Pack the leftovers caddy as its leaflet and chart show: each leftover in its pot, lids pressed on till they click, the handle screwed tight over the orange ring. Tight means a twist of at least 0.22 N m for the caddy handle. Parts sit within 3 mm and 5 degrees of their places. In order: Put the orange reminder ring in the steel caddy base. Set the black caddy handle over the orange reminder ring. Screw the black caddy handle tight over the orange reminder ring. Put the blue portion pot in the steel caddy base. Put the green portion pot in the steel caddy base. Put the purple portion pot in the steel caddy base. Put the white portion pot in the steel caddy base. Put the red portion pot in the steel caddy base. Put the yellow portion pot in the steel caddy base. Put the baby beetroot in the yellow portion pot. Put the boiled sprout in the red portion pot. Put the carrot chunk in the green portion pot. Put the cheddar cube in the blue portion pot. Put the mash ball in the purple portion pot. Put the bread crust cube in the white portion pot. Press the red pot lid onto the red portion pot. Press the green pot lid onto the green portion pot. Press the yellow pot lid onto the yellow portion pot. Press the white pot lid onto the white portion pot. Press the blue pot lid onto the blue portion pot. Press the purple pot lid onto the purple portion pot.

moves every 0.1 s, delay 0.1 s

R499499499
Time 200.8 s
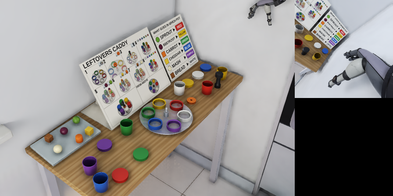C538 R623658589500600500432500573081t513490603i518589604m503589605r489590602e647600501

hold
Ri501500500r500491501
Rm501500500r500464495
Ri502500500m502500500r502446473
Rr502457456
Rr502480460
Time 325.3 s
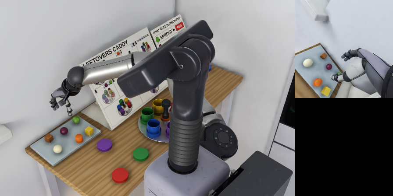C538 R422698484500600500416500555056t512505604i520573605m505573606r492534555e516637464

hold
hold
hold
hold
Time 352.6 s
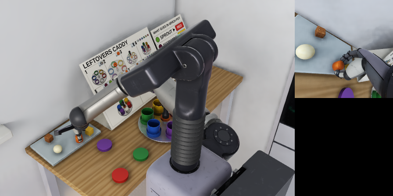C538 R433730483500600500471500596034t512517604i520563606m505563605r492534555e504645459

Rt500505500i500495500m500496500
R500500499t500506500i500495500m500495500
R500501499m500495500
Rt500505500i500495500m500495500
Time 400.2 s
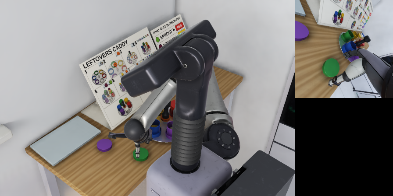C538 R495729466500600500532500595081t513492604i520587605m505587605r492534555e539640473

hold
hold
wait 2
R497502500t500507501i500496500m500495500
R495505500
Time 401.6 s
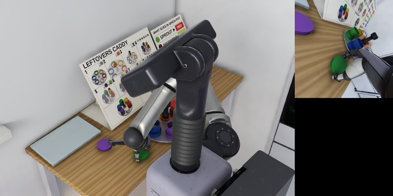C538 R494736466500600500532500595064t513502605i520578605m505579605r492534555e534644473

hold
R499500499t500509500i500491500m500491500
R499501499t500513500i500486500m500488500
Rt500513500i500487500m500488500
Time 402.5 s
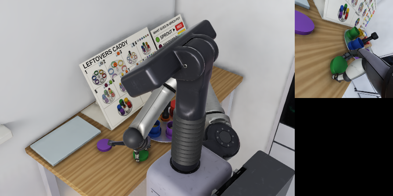C538 R494736466500600500532500595052t513508605i520572605m505572605r492534554e534643473

R501470507500496500500r500500498e524484498
R502460515500494500500m500482496r500500498e537481497
R504459528500490500500r500500498
R506464540500488500500
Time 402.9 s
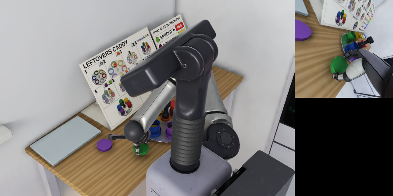C538 R494728468500600500528500596052t513508604i520572605m504572605r492534552e541639472

R506475551500487500500r500500498
R507484556500486500500
R507492559501486500500
R508497559501486500500t502535491r500501498
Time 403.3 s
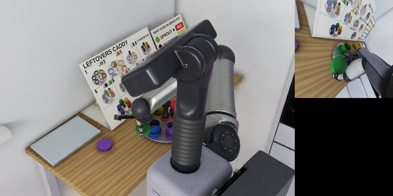C538 R496718484500600499513501599052t513508604i520572605m505572605r492534549e558637471

R508500559501487500500e524515499
R507502555501489500500e517513500
R506504545501492500500e507512502
R504505531r500501499
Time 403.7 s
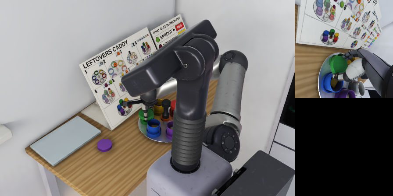C538 R499718507500600500496500600052t513508604i520572605m505572605r492535548e568642470

R502506517
R500505507
hold
hold
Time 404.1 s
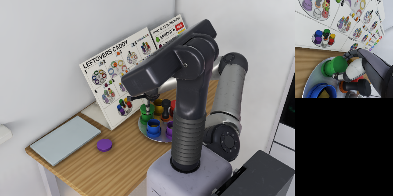C538 R500720514500600500494500600052t513508604i520572605m505572605r492536547e568643471

hold
R500499499500499500500
hold
hold
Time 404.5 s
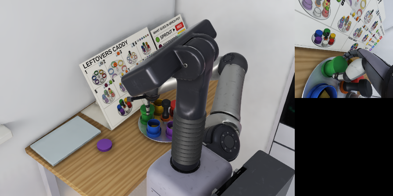C538 R500720514500600500493500600052t513508604i520572605m505572605r492536547e568643471

hold
R499501499
R498503499
R498505499
R499506499
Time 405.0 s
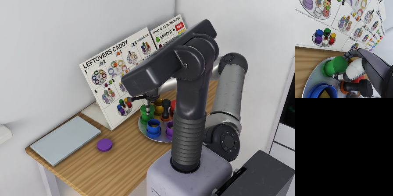C538 R500721514500600500493500600052t513508604i520572605m505572605r492536547e568643471

R500506499
R500505499
R500503499
hold
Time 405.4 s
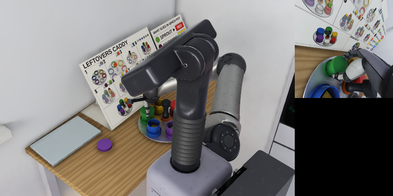C538 R500723514500600500493500600052t513508604i520572605m505572605r492536547e567644472

hold
hold
R499502499
R499504499
R499506499
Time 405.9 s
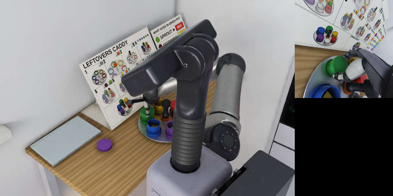C538 R500724514500600500493500600052t513508604i520572605m505572605r492536547e566644472

R500507499
R500508499
R500509499
R500509499
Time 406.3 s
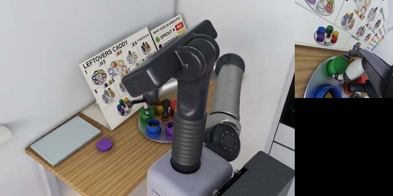C538 R500725514499600501493499600051t513508604i520571605m505572605r492536547e566644472

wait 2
R500505499t501518498i499490500m500491499
R500502499t501500500i500500501m500499500
R500500499t500499500i500502500m500501500
R500498499t500498500i500502500m500503500
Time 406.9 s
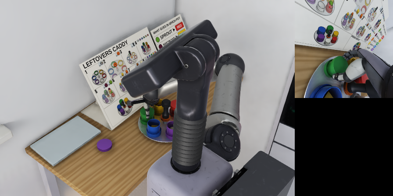C538 R500725514499600501493499600053t512506604i520572605m505572605r492536547e566644472

Rt500497500i500503499m500504500
R500496499t500492500i500507500m500508501r500499502
R500491499t500486499i500512500m500515500r500499504
R500481499t500489499i500509500m500511500r500499505
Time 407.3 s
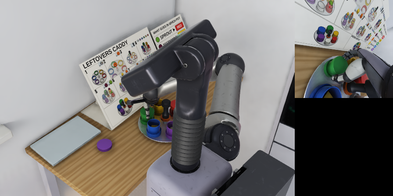C538 R500724514500600500493500600067t512500604i520578605m505579605r492535548e566644472

R499466500i500506500m500505500r500499505
R499452502500501500500t500499500r500499504e512489492
R498442506r500499503e510487491
R496440511r500500502e505486492
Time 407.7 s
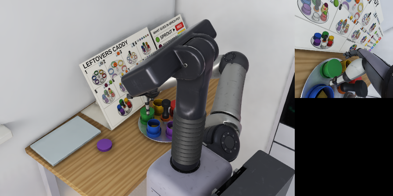C538 R500712515500600500493500600081t512491603i520587605m505587605r492534554e570640469

R492450523e492485496
R488464534e480487501
R487483536e475493505
R488497531e477499506
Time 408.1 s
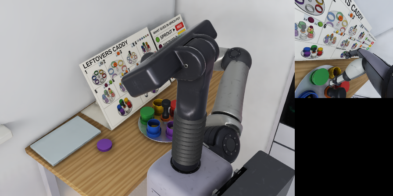C538 R497696523500600500494500600081t512491604i520587605m505587606r492534555e565636469

R493505518501501500500e485502505
R497506508e492502503
R499504501e498502502
hold
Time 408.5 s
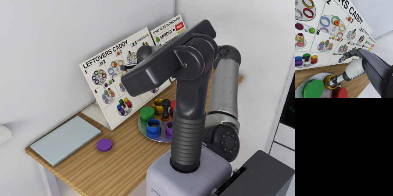C538 R495697530500600500495500600081t512491604i520587605m505587606r492534555e561636470

hold
hold
R500499499
hold
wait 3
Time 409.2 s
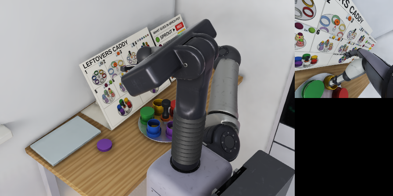C538 R495698530500600500495500600081t512491604i520587605m505587606r492534555e561637470

B500494500
B500484500
B500471500
B499460500
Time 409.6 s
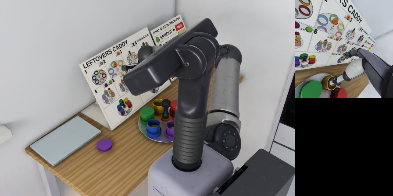C538 R497697532500600501495499600081t512491604i520587605m505587606r492534555e563637472

B499450501
B499442501
B500436500
B499432500
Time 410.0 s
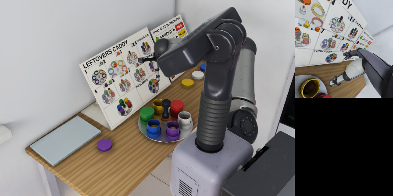C538 R513698547500600500495500600081t512491604i520587605m505587606r492534555e577637485

B499431501
B499432501
B500435500
B499440500
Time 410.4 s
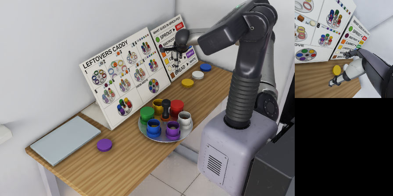C538 R534698567500600500494500600081t512491604i520587605m505587606r492534555e597637505

B499448501
B499457501
B500468500
B500479500
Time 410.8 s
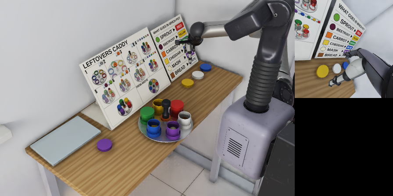C538 R548698581500600500494500600081t512491604i520587605m505587606r492534555e613636520

hold
hold
hold
hold
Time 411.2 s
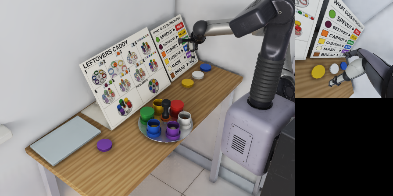C538 R550697583500600500494500600081t512491604i520587605m505587606r492534555e617636524

hold
hold
hold
hold
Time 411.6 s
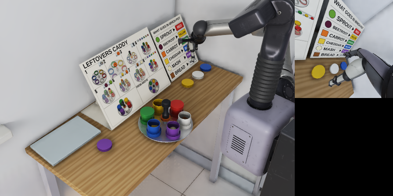C538 R551698584500600500494500600081t512491604i520587605m505587606r492534555e617637524

R499506499
R500515499
R500532499
R499545499
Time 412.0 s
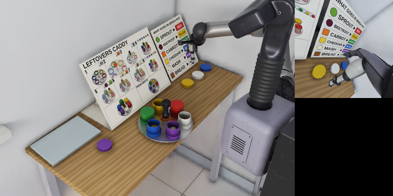C538 R551701584500600500494500600081t512491604i520587605m505587606r492534555e617637524

R498556499
R498558499500499500500e486521510
R498553498
R499542498
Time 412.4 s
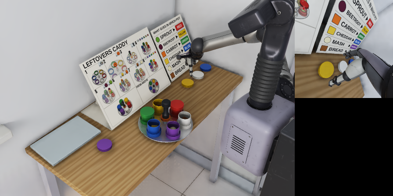C538 R550722584500600500494500600081t512491604i520587605m505587606r492534555e611644528

R500527498
R500515499
hold
R500502499
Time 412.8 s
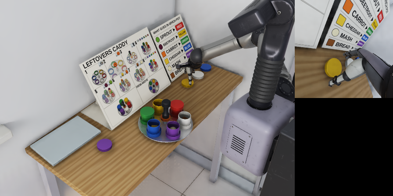C538 R550730583500600500493500600081t512491604i520587605m505587606r492534555e609647529

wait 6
R500498499
hold
hold
hold
R499507498t500507501i500496500m500496500
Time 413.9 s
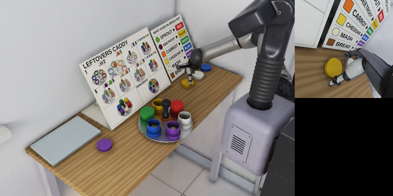C538 R550730583500600500493500600081t512491604i520587605m505587606r492534555e609647529

R498514498t500508501i500495500
R499517498i500495500m500496500
R499513499i500497500m500496500
R500507499t500508501i500496501m500496500
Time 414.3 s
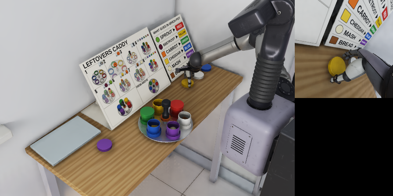C538 R550735583500600500493500600071t512499605i520581605m505583605r492534555e607648530

Rt501500500i500499500
Rt501509501i500495501m500496500
Rt500496499i500501499m501500499
Rm501501500
hold
